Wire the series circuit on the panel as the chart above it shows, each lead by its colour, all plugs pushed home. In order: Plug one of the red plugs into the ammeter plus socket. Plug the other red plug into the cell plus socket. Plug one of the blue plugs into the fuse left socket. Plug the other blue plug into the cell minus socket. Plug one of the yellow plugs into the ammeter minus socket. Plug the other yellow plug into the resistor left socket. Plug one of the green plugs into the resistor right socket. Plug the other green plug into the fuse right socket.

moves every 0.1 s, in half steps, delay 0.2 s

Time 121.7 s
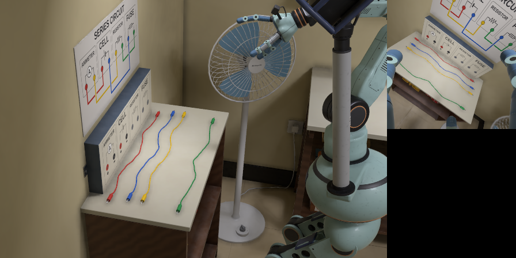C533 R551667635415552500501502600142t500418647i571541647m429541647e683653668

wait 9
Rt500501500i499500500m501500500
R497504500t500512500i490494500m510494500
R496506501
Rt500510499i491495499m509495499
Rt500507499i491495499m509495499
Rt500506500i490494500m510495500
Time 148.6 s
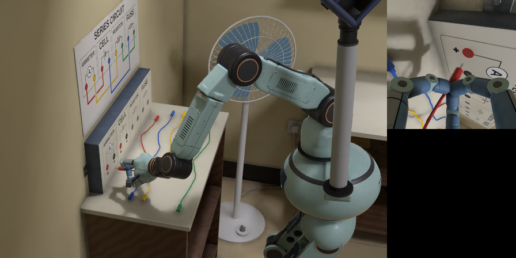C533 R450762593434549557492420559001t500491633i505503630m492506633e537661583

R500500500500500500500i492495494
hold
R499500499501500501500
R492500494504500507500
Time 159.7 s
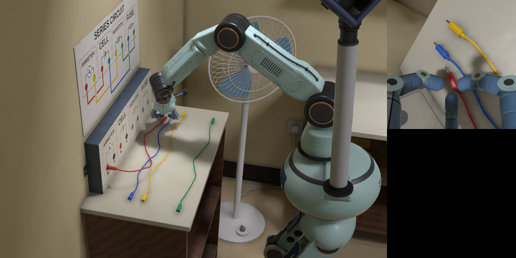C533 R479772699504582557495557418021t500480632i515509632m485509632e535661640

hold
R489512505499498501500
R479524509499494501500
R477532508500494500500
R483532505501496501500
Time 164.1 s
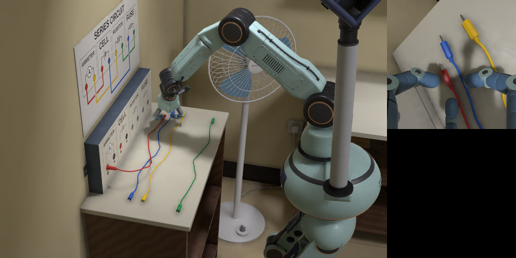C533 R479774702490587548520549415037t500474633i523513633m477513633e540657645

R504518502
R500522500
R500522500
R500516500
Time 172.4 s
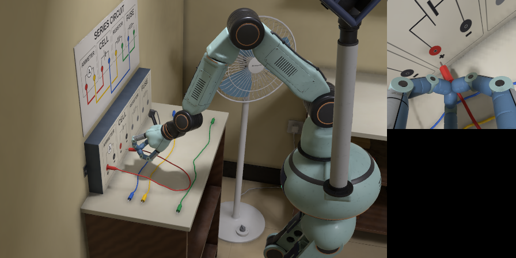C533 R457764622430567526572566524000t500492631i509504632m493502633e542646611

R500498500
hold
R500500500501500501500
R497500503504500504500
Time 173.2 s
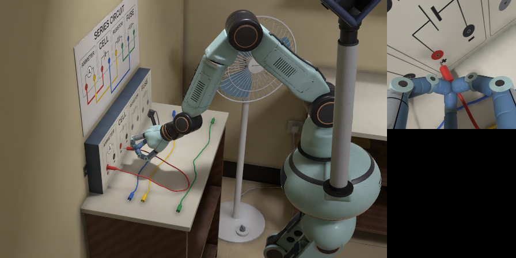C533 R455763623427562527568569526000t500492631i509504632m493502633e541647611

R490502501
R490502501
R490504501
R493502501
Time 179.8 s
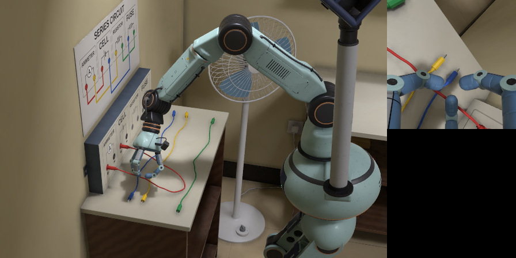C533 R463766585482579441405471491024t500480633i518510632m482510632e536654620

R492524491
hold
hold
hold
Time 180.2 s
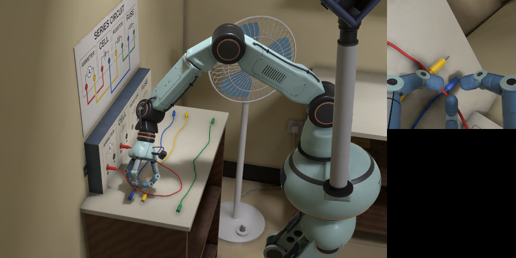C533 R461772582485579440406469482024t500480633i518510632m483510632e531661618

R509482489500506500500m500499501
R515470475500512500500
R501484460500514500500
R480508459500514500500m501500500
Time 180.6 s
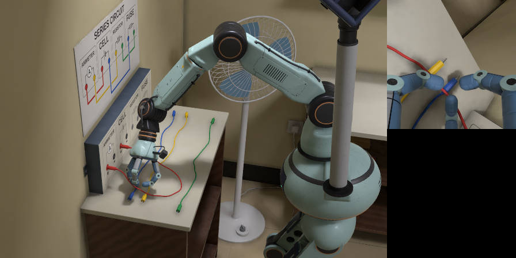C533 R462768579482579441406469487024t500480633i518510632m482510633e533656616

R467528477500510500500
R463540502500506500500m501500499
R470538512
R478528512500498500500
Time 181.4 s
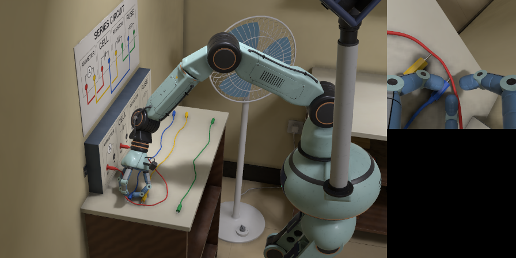C533 R454777578481579442405470489024t500480633i518510632m484510632e527667616

R507506519500492500500
R507510513
R506512506500500500500
R504512502
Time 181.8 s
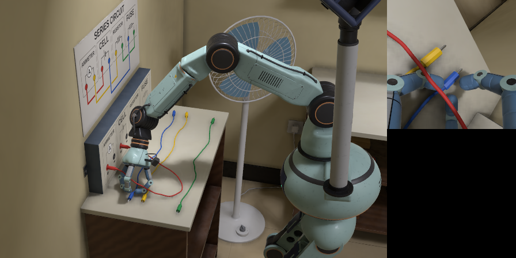C533 R455778582485579440406469483024t500480633i518510632m483510632e527668618

R503508500
hold
R500506500
hold
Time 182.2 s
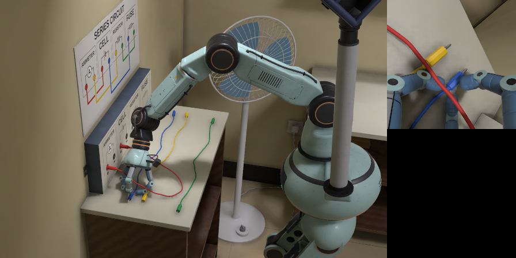C533 R456780582485579440406469484023t500481632i518510632m483511632e526669618

Rt500498501m499498501
R503498506500502500500
R508490514
R518488533499502501500
R528490553
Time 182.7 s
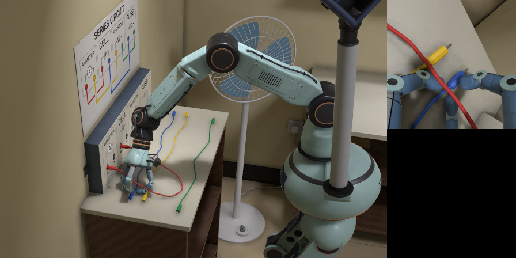C533 R456779584484579441406470485024t500480633i518510632m482509633e527667619

R538490569t500501500m500501500
R541482572
R531454556
R521430530
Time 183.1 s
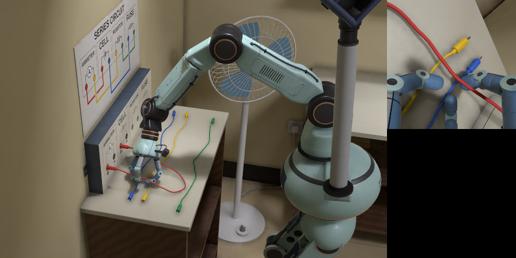C533 R463777596483579441406469485024t500480633i517510632m482510633e530663624

R507426490
R495438455
R485466432
R481492422
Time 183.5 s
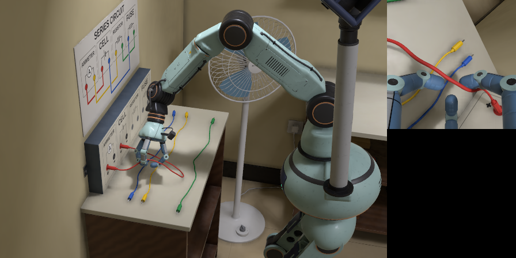C533 R466761597483579441406469485024t500480633i517510632m482510633e538651625

R483510427
R486520442
R488526456
R491528470
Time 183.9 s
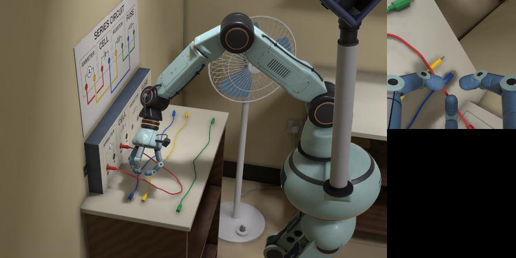C533 R463762581484579441406469485024t500480633i517510632m482510633e536653618

R496518487
hold
R500500500
hold
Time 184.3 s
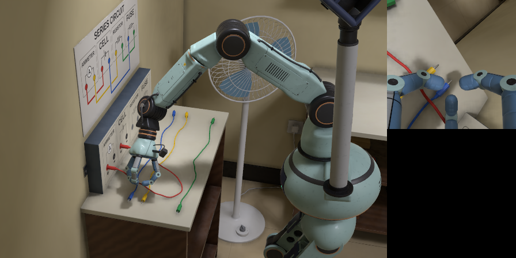C533 R461766577484579441406469485024t500480633i517510632m482510633e534656616

R499502499
R494510497
R487520495500502500500
R482528495500504500500
R479530498500506500500
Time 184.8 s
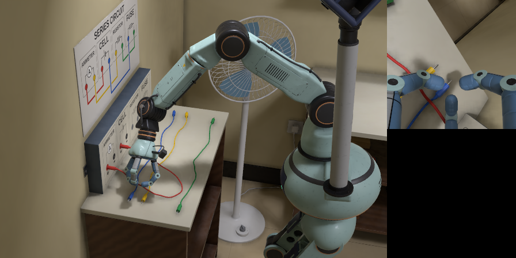C533 R460768577483579441406469486024t500480633i517510632m482510633e532658615

R480530502500506500500m501500499
R483530505
R486526511500496500500
R490520515500492500500
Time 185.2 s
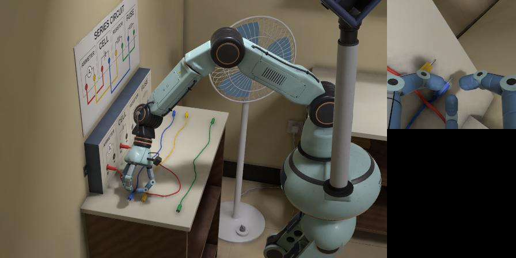C533 R456774577481579441406469489024t500480633i517510632m483510633e530663615

R498516518500492500500
R502512520500492500500m499499500
R505514514
R505518509m498499501
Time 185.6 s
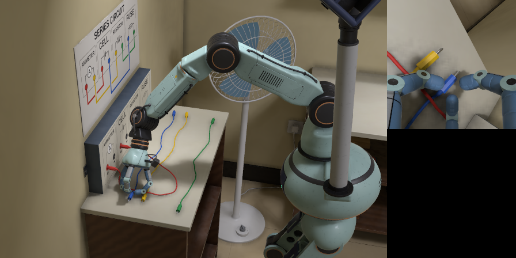C533 R455778580484579441406469484023t500481633i517510632m484510632e527668617

Rt500499500
R503508500
Rm497499501
Rt500497501
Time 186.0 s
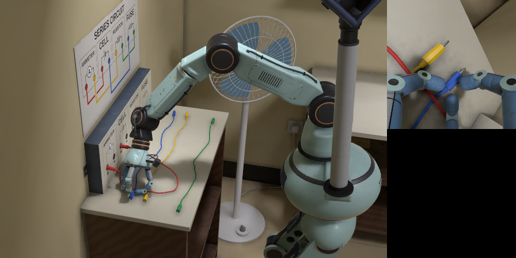C533 R456780582485579441407469483022t500482632i517510632m484510632e526669618

hold
Rm496499501
R503508503t500496502
R504506504t500503501i496497500m502496501
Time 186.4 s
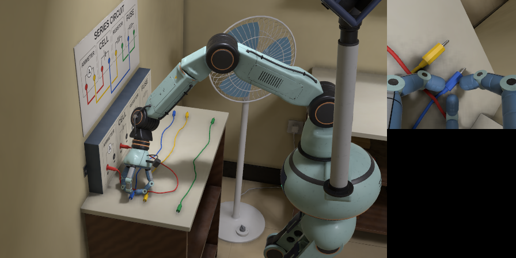C533 R456780582485579441407469483022t500482632i517510632m484510632e526669618

R504506504t500504501m503497501
Rt500504501i496498500m503497500
Rt500504500i496498500m504497500
Rt500504500i496498500m504497500
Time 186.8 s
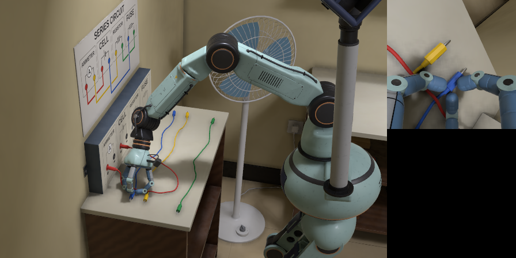C533 R456780583485579441406469483016t500485632i514508633m487509633e527669618

Rt500504500i496498500m504497500
Rt500502500i496497500m502498500
R499504499t500500499i499500500m501498499
Rt500503498i496498498m504496497
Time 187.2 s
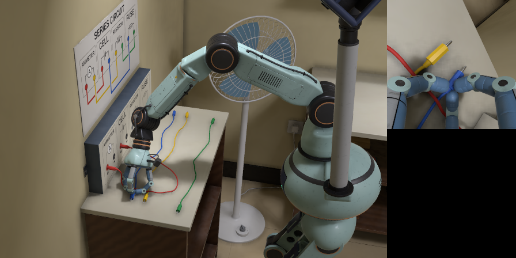C533 R456780583485579441406470483008t500488633i510506633m490507634e526669618

Rt500505497i495497496m506496495
R499502499
R499494499
R499482499m506495495
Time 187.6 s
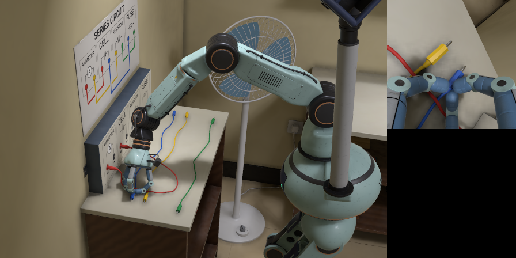C533 R456780583485579441406470483006t500488633i509505631m490507633e526669619

R500474500i497499499
R500472500t500504498i497499499m506495496
R500472500
R500472500t500505497i496498498m507495495
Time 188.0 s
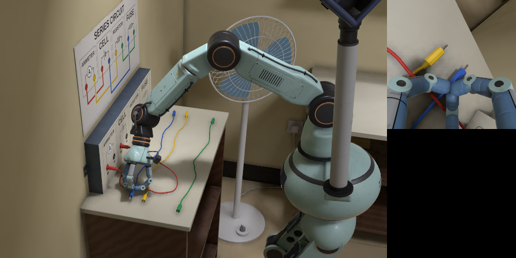C533 R456775583485579441406469483002t500490632i506503630m492506632e528666618

R500484500
hold
hold
R517480512499504501500t500507496i495497496m509494493
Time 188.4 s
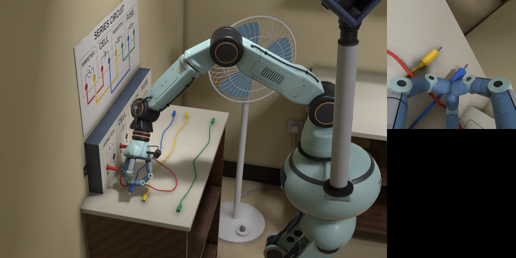C533 R456771583485579440406469483001t500490632i505503630m492506633e529663618

R532460525498510504500t500508495i493496495m511492491
R537456539498524507500t500509494i492496494m512492490
R538464549500536511500i491495493m513491489
R536474555500542514500t500510493
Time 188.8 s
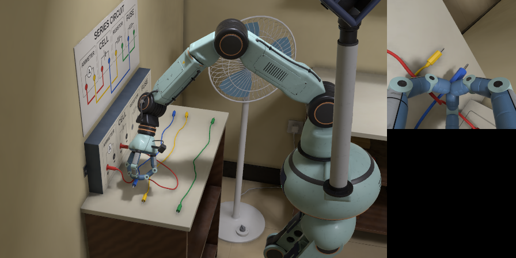C533 R460766586479578441406467489001t500491632i505503630m492506633e533657620

R530482557501548516500i490494492m514490488
R524488557507552516500
R520492553508550514500
R516498551508550514500
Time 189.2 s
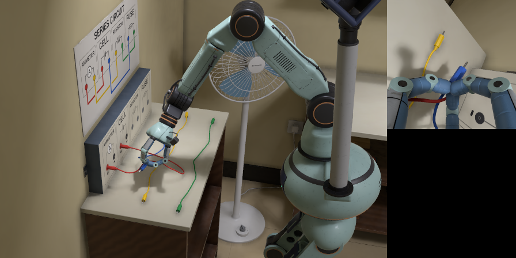C533 R467760601449574456414455524000t500491632i506503630m493506633e547642623

R513500551511550514500t500511493i488494491m514490487
R512500550514550512500t500509494
R509500547517552512500m512492489
R505502548518552510500
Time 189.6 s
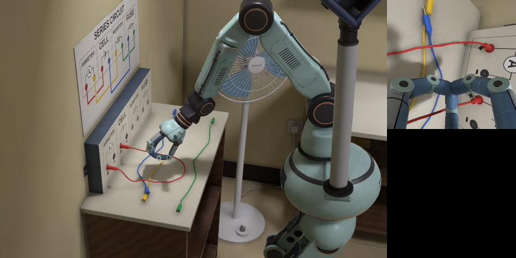C533 R470760611432570480430446547000t500493631i506503631m495504631e550638621

R502504551518554507500
R497504552520552506500
R493504548520550503500
R486504544518546502500t500504497i493497495m507495494
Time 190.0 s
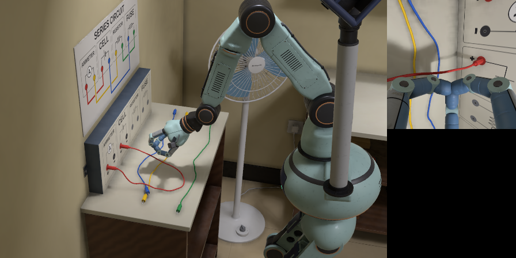C533 R471760623427566517456435562000t500493631i506503631m495504631e550638616

R481504541517542500500t500500499i498500500m501498499
R472506538514536498500t500499500i499501500m500499499
R464508535511532497500
R458508526508522500500
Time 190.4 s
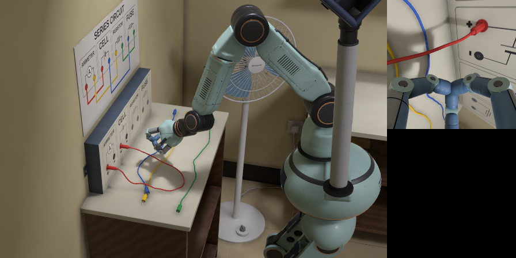C533 R469761634437562547477427564000t500492632i506503631m494504632e545643611

R459508517506512500500
R471506511503506500500t500503501i498500502m502498501
hold
Rt500504500
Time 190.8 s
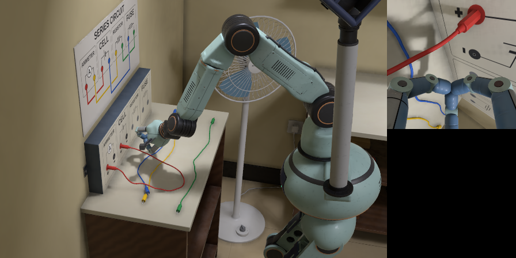C533 R460763640446560559485424563000t500491632i507504632m493504633e538651609

Rt500503498i497499498m503498497
Rt500503497i496498497m504497496
R504496499496498501500t500501497i498499497m503498496
R513492499487492504500t500495499i504503499m497502498
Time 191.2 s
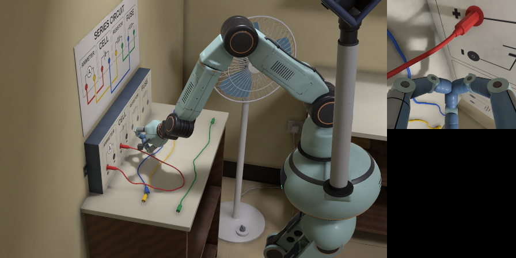C533 R460763640446560559485424563000t500492634i506504633m493504634e538651609

R521488499480488505500t500490500i510506500m491505499
R528484498474484505500t500489500i511507500m489506500
R533480497469482505500m492505501
R535480497465482501500
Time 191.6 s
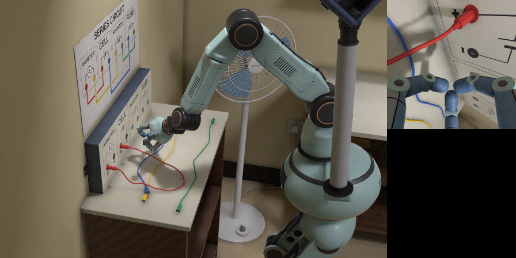C533 R463761639440564548483431570012t500485633i512507632m488506632e541646612

R537480495463482496500i501500501m499501500
R536480494466482494500
R533482497470484492500
R526484498478488491500
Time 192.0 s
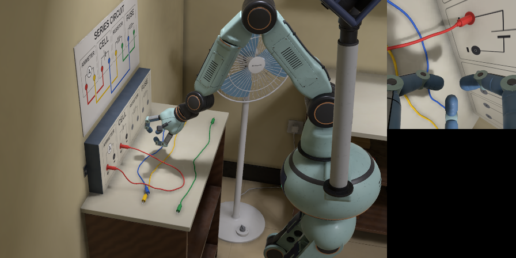C533 R471757637435573522472450582024t500480632i517511633m483510633e552636620

R521488496480490491500
R518490496483492491500
R516492499489494491500
R508496500
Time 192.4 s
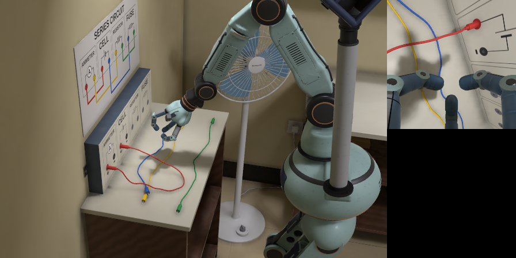C533 R477754636439579504462467586024t500480632i517510633m483510633e560631624

hold
R500502497
hold
hold
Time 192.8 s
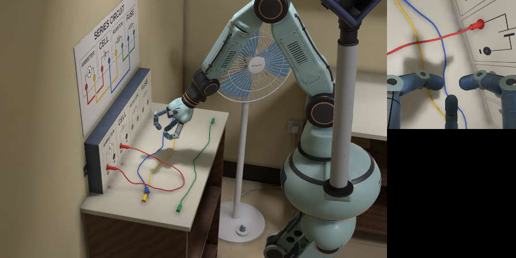C533 R478753636441581500460470587024t500480632i517510633m483510633e562630625

R515492519
R532482536
R544474549
R548472553
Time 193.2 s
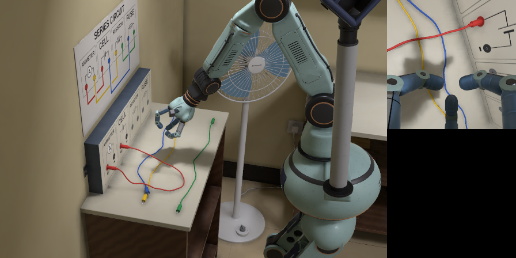C533 R481752639441581500460470587024t500480632i517510633m483510633e563630626

R545472553
R539476546
R532480539
R526486530
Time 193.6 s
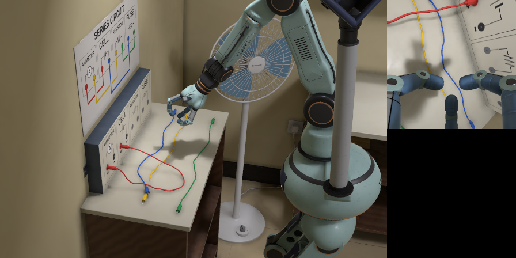C533 R492745651441581500460470587024t500480632i517510633m483510633e574624629

R515492516
R504498504
hold
hold
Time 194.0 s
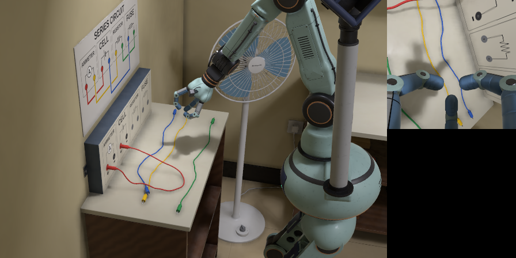C533 R496743655441581500460470587024t500480632i517510633m483510633e577623629

R500502506496510501500
R500502511493522501500
R500502514490530501500
R498504516487536501500
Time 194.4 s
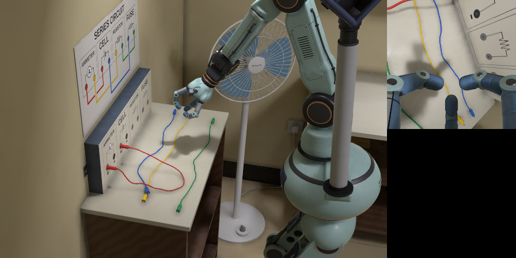C533 R495743656441581502465472589024t500480632i517510633m483510633e577623629

R498506518484542501500
R497504523483548502500
R498504524483550505500
R498506524483552505500
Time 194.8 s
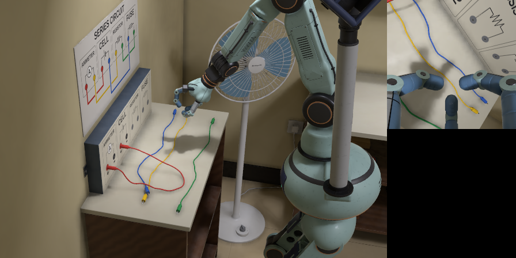C533 R495744660442581510493482598024t500480632i517510633m483510633e576624629

R497506525483554505500
R497504525483554508500
R499506525484552510500
R498506527484552510500
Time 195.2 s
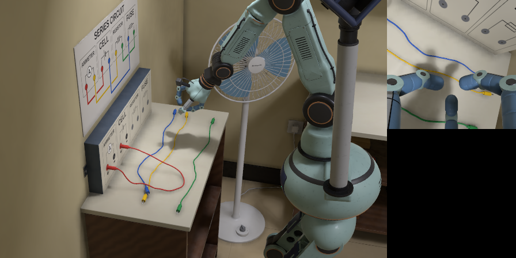C533 R494746666445580522532497595024t500480632i517510633m483510633e574625629

R498506527484552510500
R498508527484552510500
R498510527486554511500
R497508528487556512500
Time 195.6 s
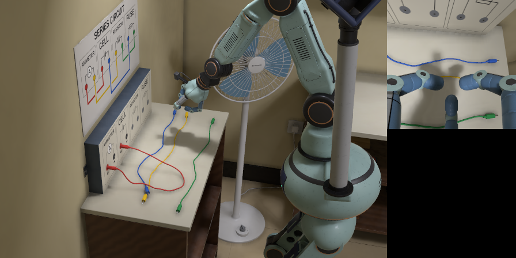C533 R494747673451580533569513571024t500480632i517510633m483510633e570626630

R498508527486554514500
R498510527486554514500
R498510527488556514500
R497510528490556515500
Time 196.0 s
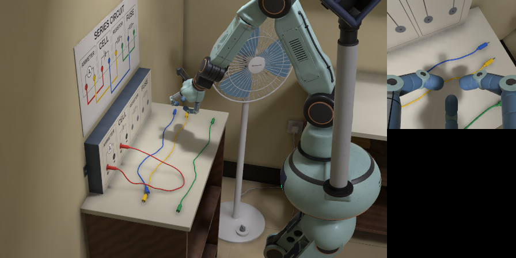C533 R493749678457580542588526541024t500480632i517510633m483510633e567628631

R495510527488554517500
R495510527490554518500
R497510528491554517500
R497512528493554518500
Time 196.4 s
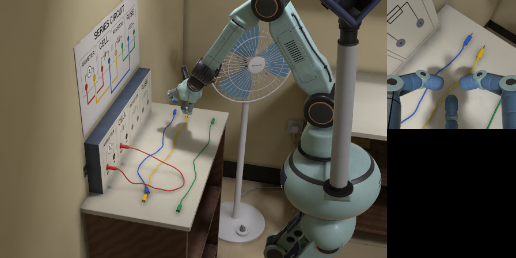C533 R493751685467580550592539499024t500480632i517510633m483510633e562632632

R495514530494552517500
R495514530494552517500
R495514530495554518500
R495514530497554520500
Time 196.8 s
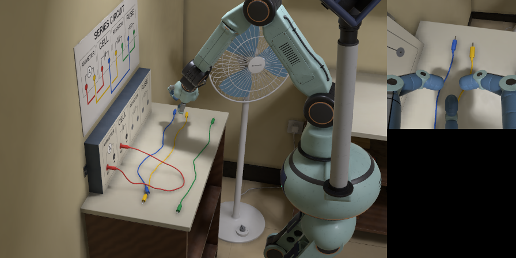C533 R492754692480580557575550456024t500480632i517510633m483510633e555637635

R494518531497552520500
R494520534498552521500
R494520534500552520500
R495522532501550518500
